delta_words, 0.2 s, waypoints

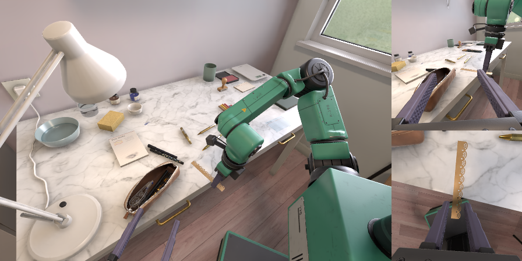R 116 520 311, -11 99 12, 72 0 70, 29. L -56 433 150, 27 7 96, 96 0 -27, 80. Camera 539, 5 68 73, 100 -8 0

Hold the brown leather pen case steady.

R down 4 tipnear 1 tipright 1 L right 0 tipaway 0
